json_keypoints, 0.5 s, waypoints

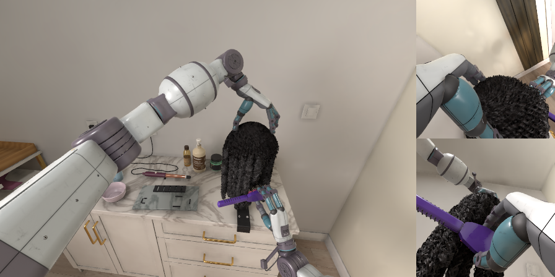R 688 -151 201, 89 43 12, -10 -8 99, 53, tips 22 20 153, 28 93 155, 5 93 154. L 784 -109 461, 1 1 -100, -2 100 1, 119, tips 22 14 150, 30 -127 154, 5 -131 154. Base. Head 6 29. Camera 148 8 751, 88 9 -48, 10 -100 0
{"right": {"points": [580.5, -202.9, 186.7, 691.4, -148.5, 164.9, 684.3, -154.1, 237.4], "thumb": [22.2, 19.5, 153.3], "index": [28.5, 92.9, 154.6], "middle": [5.5, 93.0, 154.0]}, "left": {"points": [783.2, -109.6, 581.3, 782.4, -39.1, 461.9, 785.5, -178.1, 460.7], "thumb": [21.9, 13.9, 150.4], "index": [29.8, -127.0, 154.2], "middle": [5.4, -130.7, 154.2]}, "base": [0.0, 0.0, 0.000], "head": [0.098, 0.498]}

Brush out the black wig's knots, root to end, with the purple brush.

{"right": {"points": [556.9, -213.5, 109.7, 658.0, -163.4, 59.5, 668.3, -160.7, 116.9], "thumb": [25.2, 67.5, 138.3], "index": [29.5, 61.4, 145.8], "middle": [6.6, 75.6, 149.1]}, "left": {"points": [785.3, -107.9, 572.5, 784.1, -43.3, 453.1, 787.6, -170.3, 451.9], "thumb": [22.0, 9.0, 151.4], "index": [28.8, -112.2, 157.5]}, "base": [0.0, -0.2, 0.000]}
